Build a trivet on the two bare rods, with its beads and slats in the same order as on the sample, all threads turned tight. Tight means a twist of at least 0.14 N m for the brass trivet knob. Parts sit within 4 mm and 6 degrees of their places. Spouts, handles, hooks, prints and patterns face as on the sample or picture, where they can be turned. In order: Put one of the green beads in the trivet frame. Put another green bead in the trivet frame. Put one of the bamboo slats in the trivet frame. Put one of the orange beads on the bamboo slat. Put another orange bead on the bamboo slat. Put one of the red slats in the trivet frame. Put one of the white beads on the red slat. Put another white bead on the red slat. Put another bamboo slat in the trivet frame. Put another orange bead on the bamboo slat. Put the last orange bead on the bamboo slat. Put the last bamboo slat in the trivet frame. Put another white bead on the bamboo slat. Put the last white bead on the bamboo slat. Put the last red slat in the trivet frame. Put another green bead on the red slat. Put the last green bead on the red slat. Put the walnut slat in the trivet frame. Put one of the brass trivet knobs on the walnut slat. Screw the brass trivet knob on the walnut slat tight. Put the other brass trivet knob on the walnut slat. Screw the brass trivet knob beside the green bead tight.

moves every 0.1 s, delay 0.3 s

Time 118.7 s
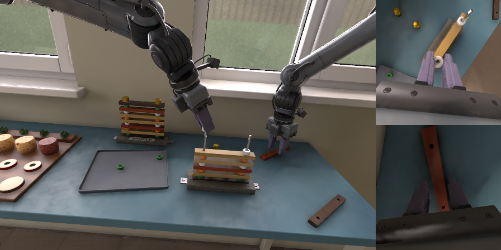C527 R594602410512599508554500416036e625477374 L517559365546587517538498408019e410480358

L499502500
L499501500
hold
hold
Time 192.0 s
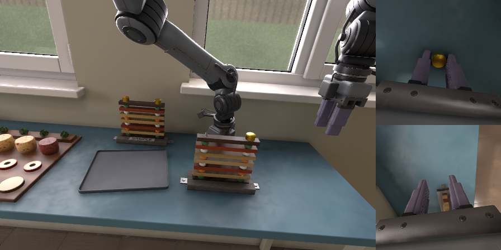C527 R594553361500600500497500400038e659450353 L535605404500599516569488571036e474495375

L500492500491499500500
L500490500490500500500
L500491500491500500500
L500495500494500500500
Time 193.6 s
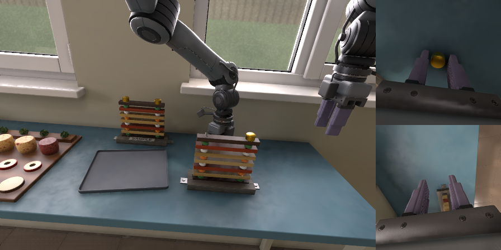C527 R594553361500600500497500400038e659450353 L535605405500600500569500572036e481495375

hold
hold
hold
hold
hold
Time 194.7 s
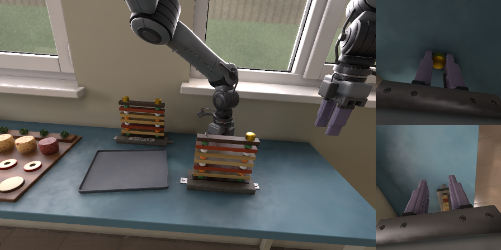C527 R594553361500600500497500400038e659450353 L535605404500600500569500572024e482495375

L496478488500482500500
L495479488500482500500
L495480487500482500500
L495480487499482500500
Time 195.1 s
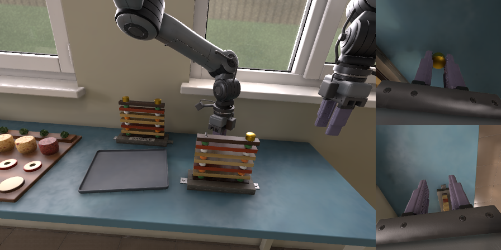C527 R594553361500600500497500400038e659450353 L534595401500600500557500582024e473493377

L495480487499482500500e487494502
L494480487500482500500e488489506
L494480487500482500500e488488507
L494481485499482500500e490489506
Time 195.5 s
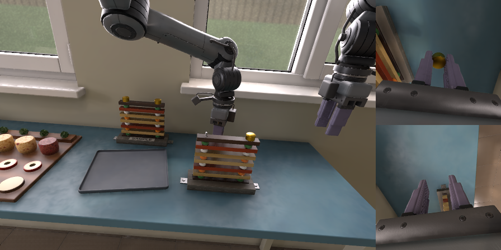C527 R594553361500600500497500400038e659450353 L532587396500600500535500594024e465494377

L494481485499482500500e491487506
L495480486500482500500e492486507
L495480487500481500500e493486507
L494481486499481500500e494485507
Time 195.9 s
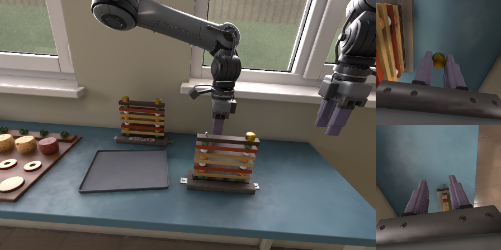C527 R594553361500600500497500400038e659450353 L528577389500600500505500600024e459489379

L495480486499482500500e495484507
L494480486500482501500e495483507
L494481486500482500500e496482507
L494482485499482500500e496481507
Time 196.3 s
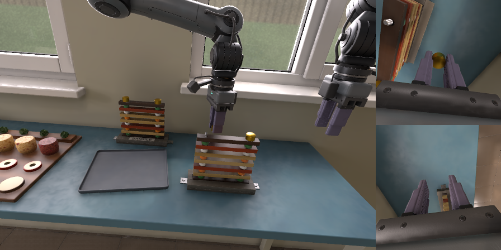C527 R594553361500600500497500400038e659450353 L526568383500600500477500597024e456482382

L494482484499482500500e497482506
L494484483500482500500e497482506
L493489481500481500500e497484505
L492495479499482500500e499488503
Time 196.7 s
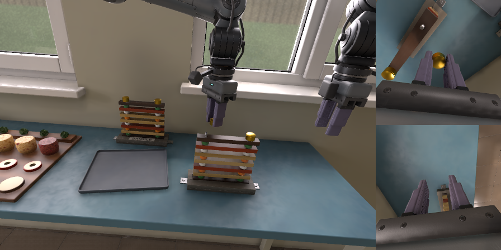C527 R594553361500600500497500400038e659450353 L523560377500600500451500587024e453475386

L493503484499488500500e501491502
L496510490500494500500e503492503
L499508495
hold
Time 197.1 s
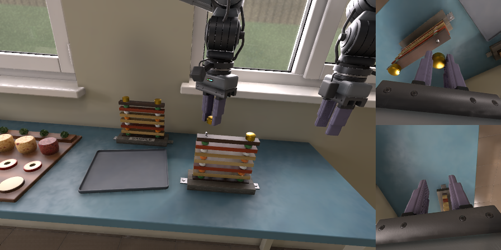C527 R594553361500600500497500400038e659450353 L520556370500600500432500573024e452468388

hold
hold
L496502497e499497500
L493504493e498497500
L494505495e500495501
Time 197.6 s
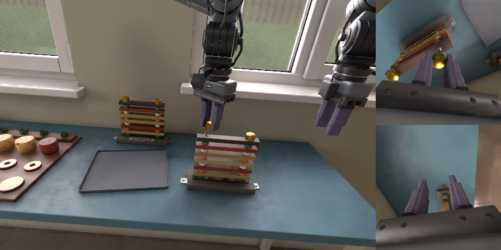C527 R594553361500600500497500400038e659450353 L519559367500600500428500569024e453466388

L498504498e502494502
L500503500e503497501
L500504500
hold
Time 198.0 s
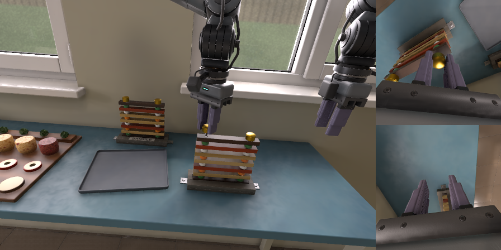C527 R594553361500600500497500400038e659450353 L516560365500600500428500569024e453465389

hold
hold
L500501500
L500503500
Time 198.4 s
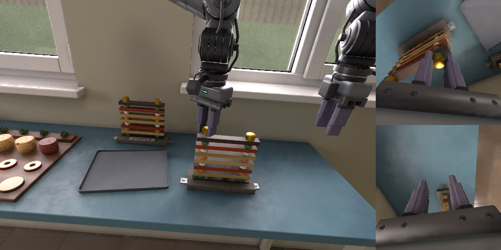C527 R594553361500600500497500400038e659450353 L517562365500600500428500569024e453464389

L500503500
L500502500500503501500
L500501501500522500500
L500501501500542500500
L500501500500552500500e508488504
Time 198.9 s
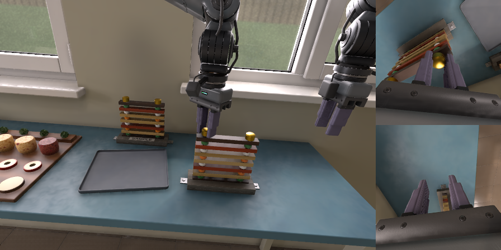C527 R594553361500600500497500400038e659450353 L516563365500600500428500569024e453465389

L500501500500554500500
L500501500500554500500
L500501500501553500500e509487504
L500501500501553500500
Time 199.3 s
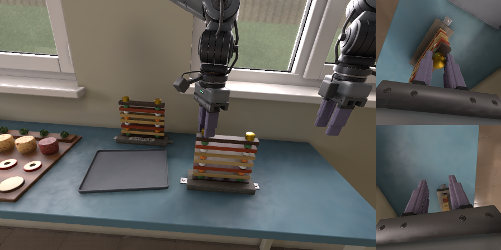C527 R594553361500600500497500400038e659450353 L517563365500600500473500596024e455462390

L500501501500554500500
L500501501500554500500e511488502
L500501500501554500500
L500501500501554500500e512485503
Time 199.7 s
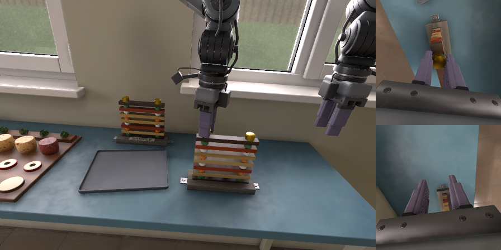C527 R594553361500600500497500400038e659450353 L516563365500600500550500586024e458456391

L500501500500553500500
L501501500500553500500
L501501500500553500500e506493502
Re500500500 L500501500500553500500e503498500
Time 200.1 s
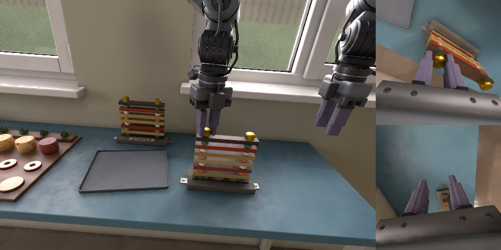C527 R594553361500600500497500400038e659450353 L516563365500600500597500522024e463450392

L500501500500553500500
L501501500500553500500e500502500
L501501500500553500500e498504500
L501501500500553500500e497505500
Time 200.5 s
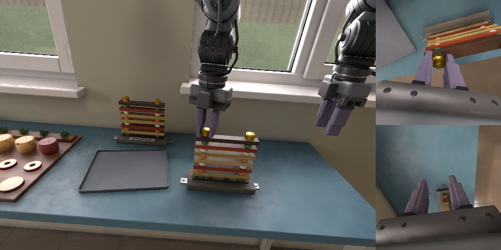C527 R594553361500600500497500400038e659451353 L516563365500600500584500445024e465447392

L501501501500553500500
L501501500500554500500e499501501
L501501500500554500500
L501501500500553500500e500500501
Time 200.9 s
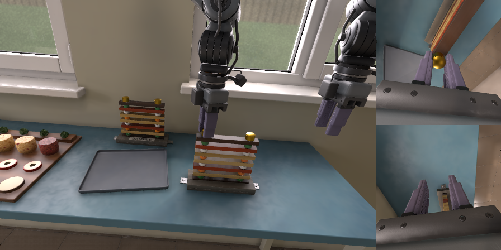C527 R594553361500600500497500400038e659450353 L516563365500600500519500402024e465447392

L501501500500553500500e499501501
L501501500500553500500
L501501500500550500500
L501501500500531500500
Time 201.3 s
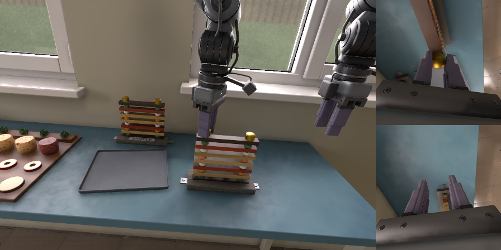C527 R594553361500600500497500400038e659450353 L516563365500600500442500419024e466447392

hold
hold
L500501500500500500500
hold
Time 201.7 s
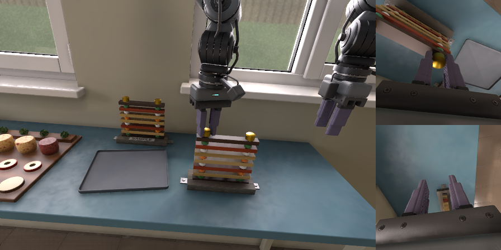C527 R594553361500600500497500400038e659450353 L516563365500600500404500472024e468444393

hold
L500501500500500500510
L500501500500500500509
hold
L500501500500499500500
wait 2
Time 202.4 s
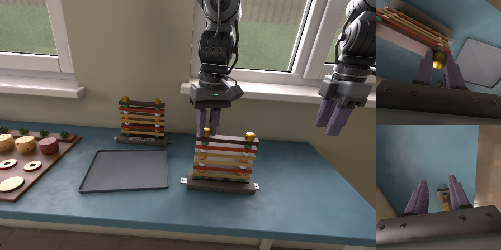C527 R594553361500600500497500400038e659450353 L516563365500600500403500474024e468444393

hold
L500499500
L500499500500496500500
L500499500500478500500
L500500500500458500500
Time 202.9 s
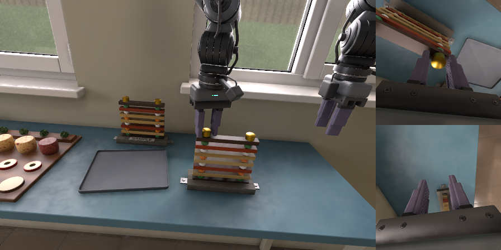C527 R594553361500600500497500400038e659450353 L516563365500600500404500474033e468444393

L500500500500449500500
L501500500500448500500
L501500501500448500500
L500500500500447500500e492511498
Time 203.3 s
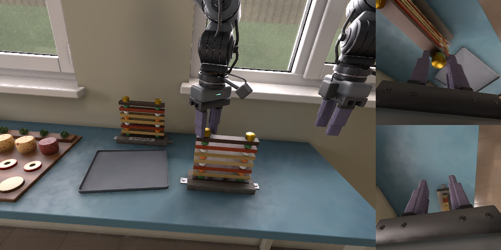C527 R594553361500600500497500400038e659450353 L516563365500600500423500436033e466447393

L499500499500447500500
L500500500500448500500
L500501500500448500500
L500500500500447500500
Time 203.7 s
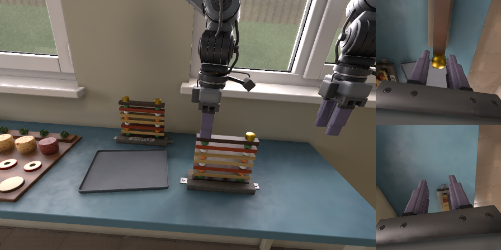C527 R594553361500600500497500400038e659450353 L517563365500600500493500400033e461453392

L500500500500447500500
L500500500500448500500e496509497
L500500500500448501500
L500500500500447500500
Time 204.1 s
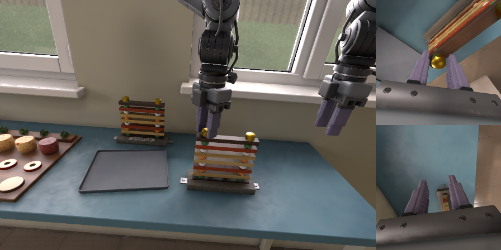C527 R594553361500600500497500400038e659450353 L517563365500600500566500425033e457459391

L500501500500447500500
L500500500500448500500
L500500500500448500500e503499500
L500500500500447501500
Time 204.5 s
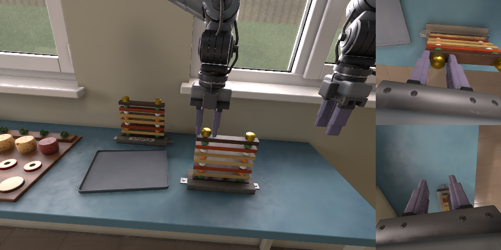C527 R594553361500600500497500400038e659450353 L517563365500600500600500495033e454463389

L500500501500447501500e500500501
L500500500500448500500e502495502
L500500500500448500500
L500500500500447500500e498503499
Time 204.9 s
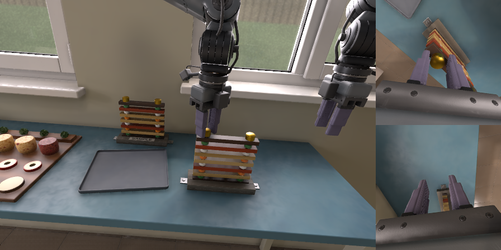C527 R594553362500600500497500400038e659450353 L517563365500600500573500568033e453465389

L500500499500447500500e501497501
L500500500500448500500
L500500500500448500500e497506498
L500500500500451500500e502497501
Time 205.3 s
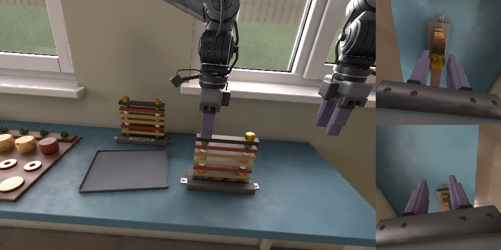C527 R594553361500600500497500400038e659450353 L517563365500600500502500600033e453466388

L500500500500469500500e504491503
hold
hold
L500500500500500500467
